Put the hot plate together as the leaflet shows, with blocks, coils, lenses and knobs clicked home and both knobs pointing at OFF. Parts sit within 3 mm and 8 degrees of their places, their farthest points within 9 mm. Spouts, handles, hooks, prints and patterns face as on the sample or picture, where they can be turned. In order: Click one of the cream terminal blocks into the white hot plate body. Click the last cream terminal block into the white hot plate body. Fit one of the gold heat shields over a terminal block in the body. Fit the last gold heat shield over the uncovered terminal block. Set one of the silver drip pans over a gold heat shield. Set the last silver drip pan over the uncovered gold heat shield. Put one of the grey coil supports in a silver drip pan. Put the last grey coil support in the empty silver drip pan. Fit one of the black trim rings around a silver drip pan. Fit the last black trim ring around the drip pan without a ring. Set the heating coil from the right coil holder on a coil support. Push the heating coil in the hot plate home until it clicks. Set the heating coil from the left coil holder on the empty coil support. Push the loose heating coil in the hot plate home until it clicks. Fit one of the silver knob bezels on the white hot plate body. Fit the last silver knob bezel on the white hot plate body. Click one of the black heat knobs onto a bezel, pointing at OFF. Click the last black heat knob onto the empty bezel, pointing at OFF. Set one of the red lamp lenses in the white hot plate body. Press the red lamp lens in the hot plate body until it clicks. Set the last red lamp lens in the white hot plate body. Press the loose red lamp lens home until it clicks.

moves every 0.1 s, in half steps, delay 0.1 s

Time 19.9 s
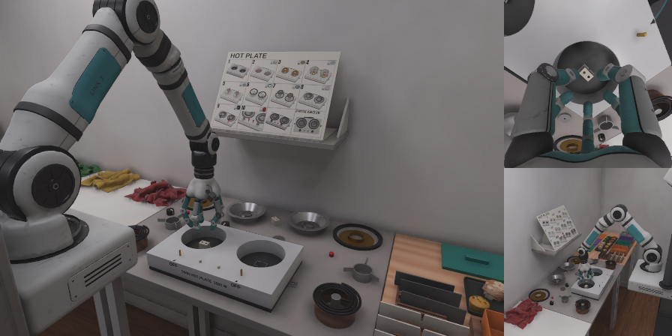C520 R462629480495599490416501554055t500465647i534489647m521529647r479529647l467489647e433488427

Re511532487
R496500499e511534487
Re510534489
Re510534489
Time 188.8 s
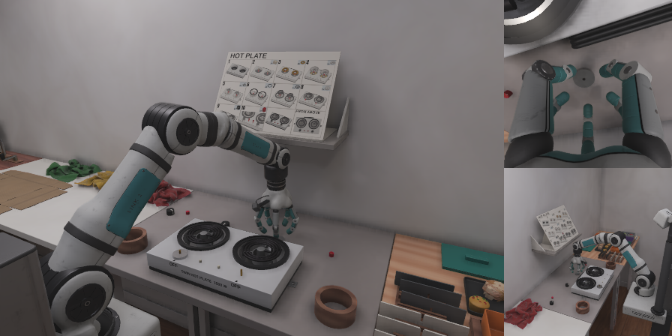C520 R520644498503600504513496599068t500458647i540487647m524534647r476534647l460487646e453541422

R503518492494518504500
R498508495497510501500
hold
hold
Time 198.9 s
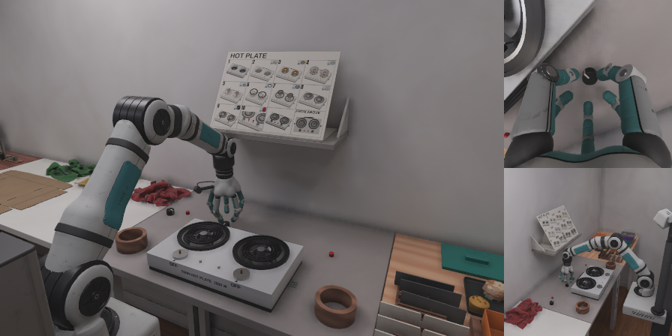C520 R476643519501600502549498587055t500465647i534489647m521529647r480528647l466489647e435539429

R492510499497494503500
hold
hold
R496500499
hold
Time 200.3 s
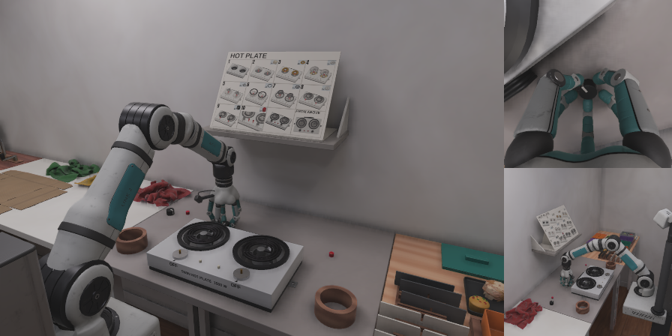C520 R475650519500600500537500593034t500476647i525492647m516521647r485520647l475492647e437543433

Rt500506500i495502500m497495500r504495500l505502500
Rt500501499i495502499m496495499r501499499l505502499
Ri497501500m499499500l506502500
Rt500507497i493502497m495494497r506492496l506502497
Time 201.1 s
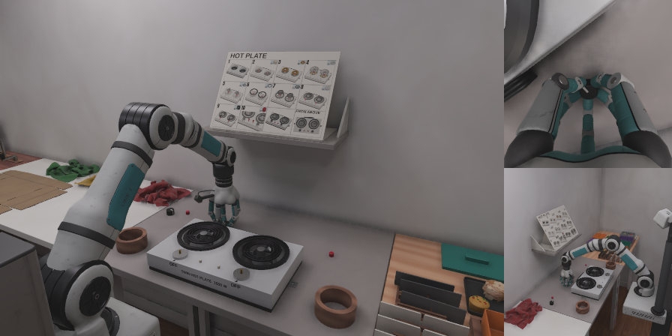C520 R475650519500600500537500593025t500482647i519494647m513517647r488517647l482494646e436543433

R496488499l528510479
R495474496501500498500m480473477r521472477
R488452485503502497500
R481432472505502498500
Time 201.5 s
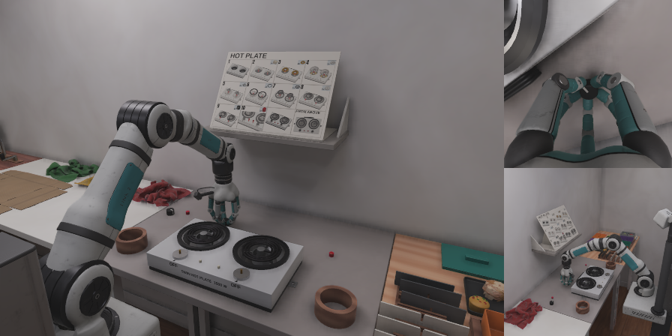C520 R474646518501600500537499593024t500482647i519494646m513517647r488516647l482494646e436541432

R471422451504504500500
R464426431502506501500
R459438414500506500500
R455454402497504501500
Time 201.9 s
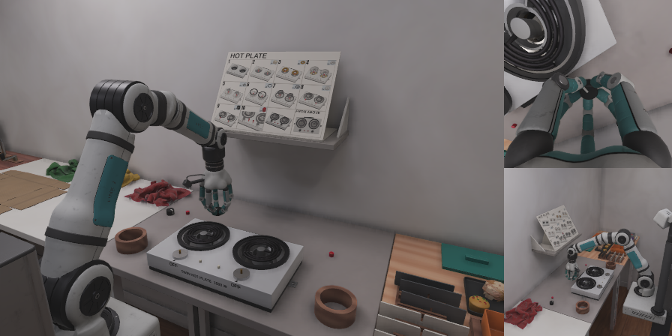C520 R468629506501600504541496591024t500482647i519494646m513517647r488516647l482494646e430529418

R455468392496502500500
R453478386496502500500
R451484384495504502500
R452490382
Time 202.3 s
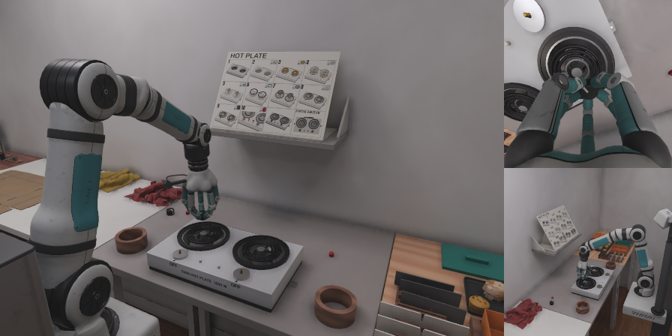C520 R459622482501600502543497590024t500482647i519494646m513517647r488516647l482494646e422519396

R456500388r521473477l528511480
R458510399496502500500
R466524424
R476536449
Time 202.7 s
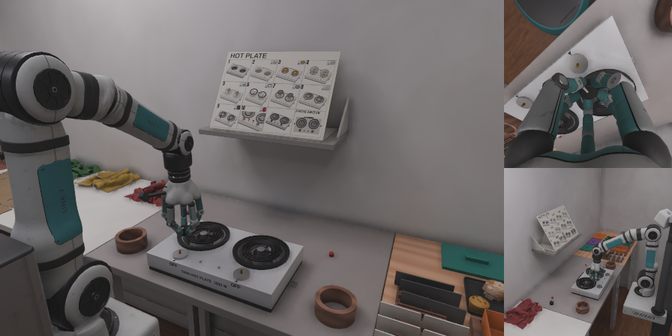C520 R450622459500600501544499590024t500482647i519494646m513517647r488517647l482494646e413516374

R486536474
R493528489
R495516496
R496506499
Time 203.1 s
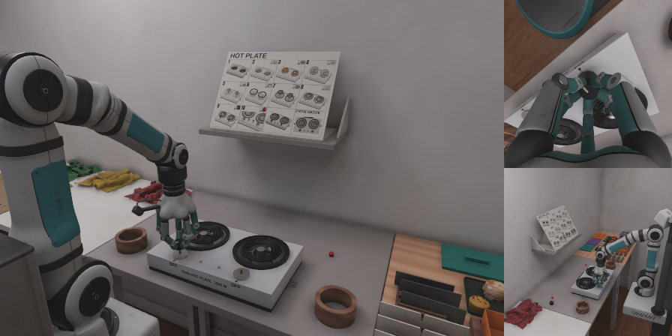C520 R448629453500600500544500590024t500482647i519494646m513517647r488517647l482494646e412516370

hold
hold
R496502500
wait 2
R496502499501498498500
R497502497
R497504497501498498500i470510478m479473476r522473477l527511480
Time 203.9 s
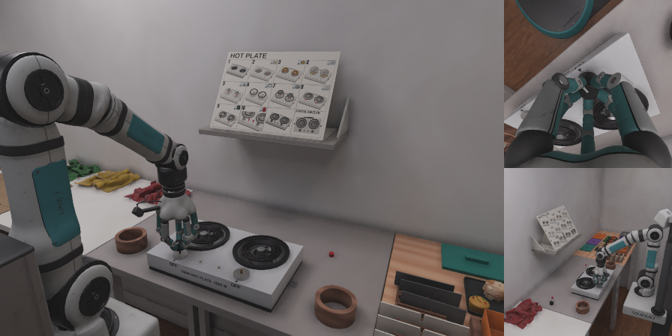C520 R448629453501600500544500590024t500482647i519494646m513517647r488517647l482494646e412516370

R496508499
R496510500
R496512500
R496510499
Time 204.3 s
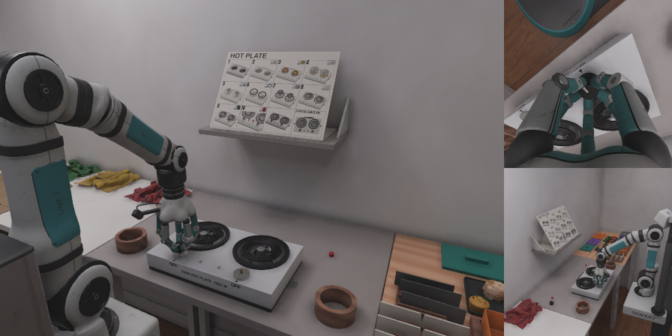C520 R448631453501600500543499590024t500482647i519494646m513517647r488517647l482495646e412516371

R496508499
hold
hold
hold
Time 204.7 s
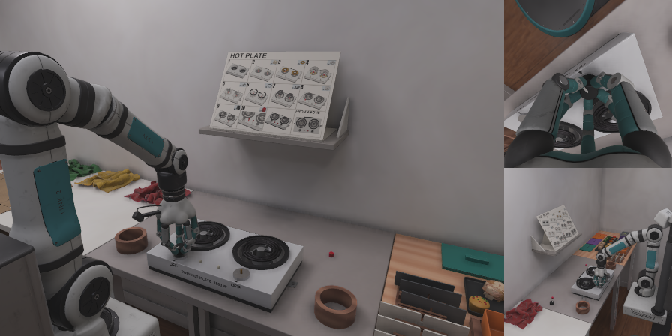C520 R449632453501600500543499590024t500482647i519494646m513517647r488517647l482495646e413516371

R496512500
R494522500
R496524500
R496532499t500524485m480473478r520472476l529509479
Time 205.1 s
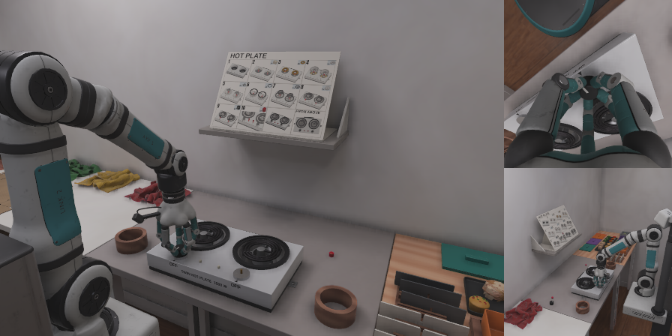C520 R448633453501600501543499590024t500482647i519494646m513517647r488517647l482495646e413516372

R496530499
R496526499
R496514499
R496500499
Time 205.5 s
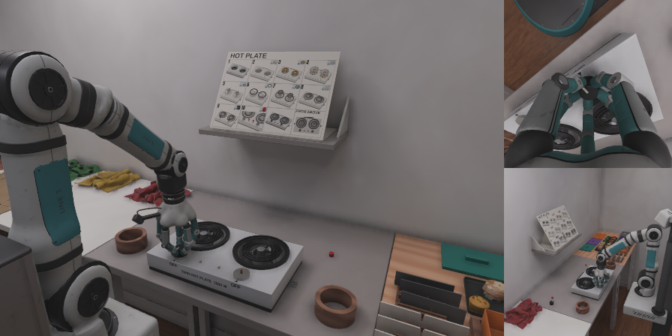C520 R448634453501600501543499590024t500482647i519494646m513517646r488516647l482494645e413516373

R496498499500500500500
hold
hold
hold
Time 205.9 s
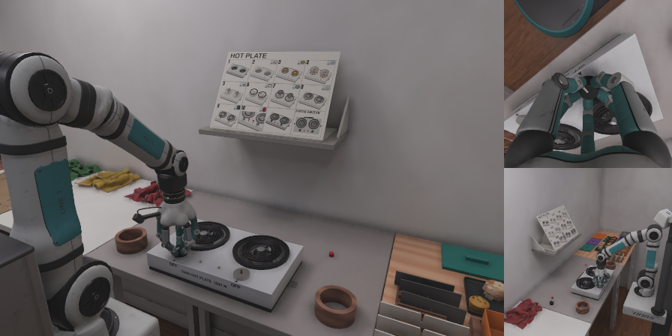C520 R448633453501600501543499590024t500482647i519494646m513517647r488516647l482494646e413516372

hold
Rt500513493i483505491m489485490r511485490l516505491
Rt500499500i499500500m500499500r500499500l501500500
R496502500i501500500m500501500r499500500l499500500
hold
Rt500500499i500500499m500500499r500500499l500500499
Ri500500499m500500499r500500499l500500499
Rt500495499i504499499m503503499r498503499l496499499
R496500499t500490500i509497500m505507500r495507500l491497500
R496488499t500488500i512496501m506509500r494509500l488496501
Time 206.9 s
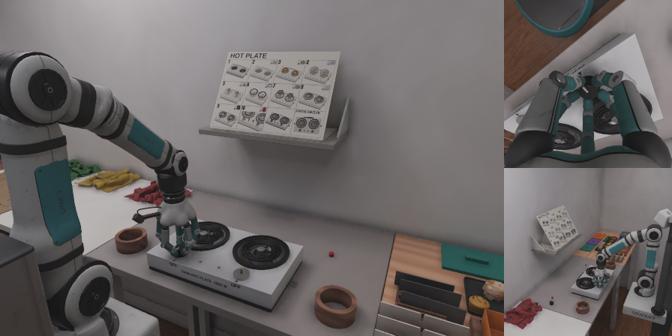C520 R448633453501600501543499590030t500478647i522493646m515519647r486519647l479493646e413516372

R496476500t500490500i511496501m505509500r494508500l489497501
R493462506500498500500i506498500m503505500
R490454515i502499500m501502500l497499500
R482460536500494500500
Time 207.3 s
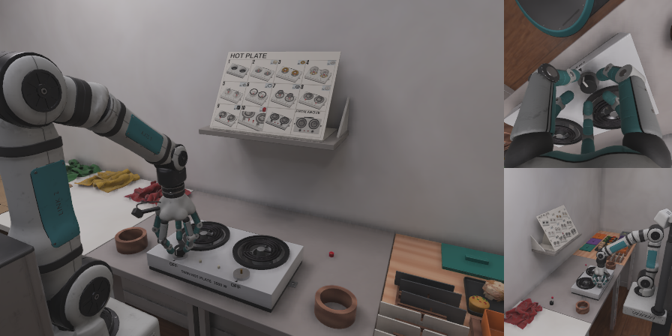C520 R448629453501600501543499590052t500466647i533489647m520528646r480527647l468490647e412516369

R476476559498490499500
R469494584497484501500
R462508603499482502500
R459516611500480500500
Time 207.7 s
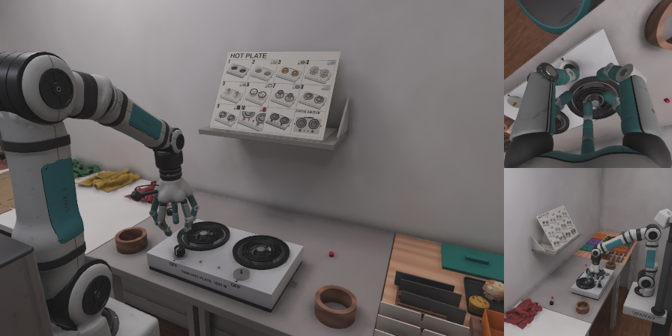C520 R444622466501600500535500594055t500465646i534489647m521529647r479529647l466489647e414516377

R458522613502480501500
R458524613502480501500
R461526611502480501500
R461528611502480501500
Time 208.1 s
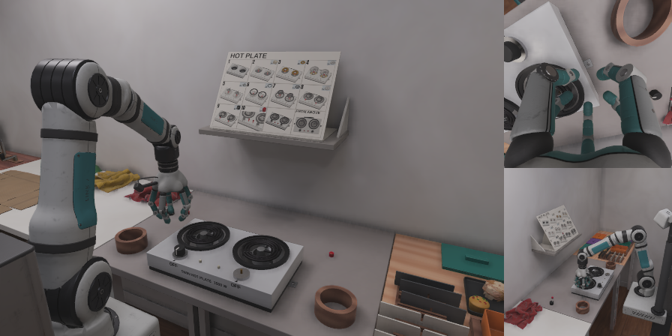C520 R436625488500600500522500597055t500465646i534489647m521529647r479529647l466489647e417520400

R460528613502480501500
R460530613504480501500
R463532612504480501500
R465536611502480501500
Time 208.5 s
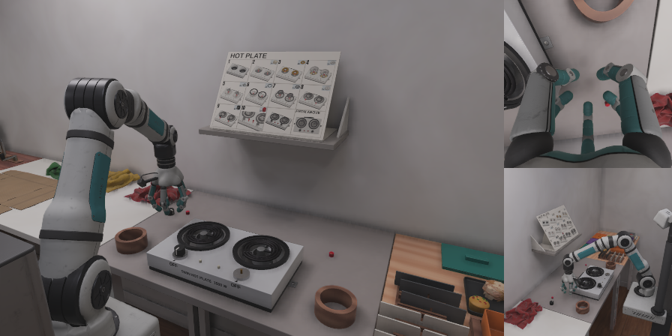C520 R428631513500600500507500600055t500465646i534489647m521529647r479529647l466489647e416530422

R467540605502480501500
R474542588503484499500
R481540570501488498500
R487530546501492498500
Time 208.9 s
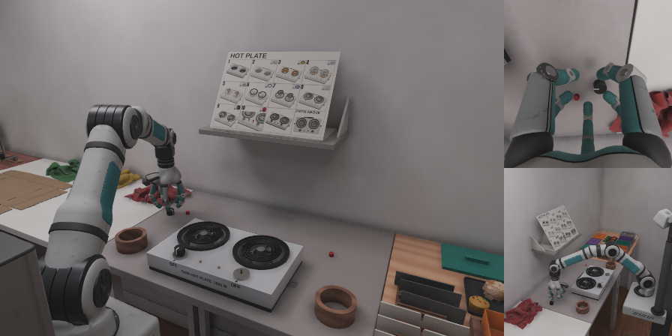C520 R420640539499600500491500600055t500465646i534489647m521529647r479529647l466489647e414547441

R492520527
R496510511502498501500
hold
hold
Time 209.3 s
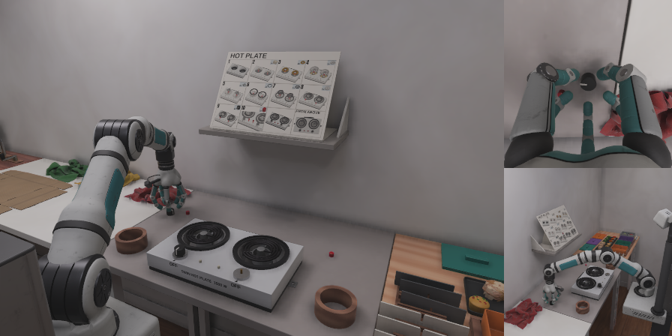C520 R418644546500600500487500599055t500465646i534489647m521529647r479529647l466489647e414555447

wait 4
R498502499
hold
R498502499
hold
hold
R496514499501498498500t500503500i497501500m498497500r502497500l503501500
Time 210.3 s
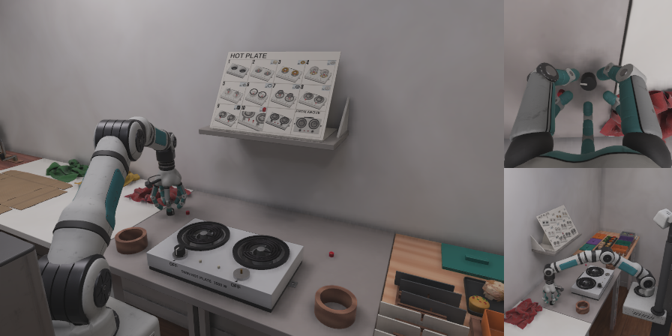C520 R418644546500600500487500599055t500465646i534489647m521529647r479529647l466489647e414555447

R494524498t500505500i495502500m497496500r503496500l505502500
R494526498i495502500m497496500r503496500
R496522499t500505500i495502500m497496500r503496500l505502500
Rt500505500i495502500m497496500r503496500l505501500
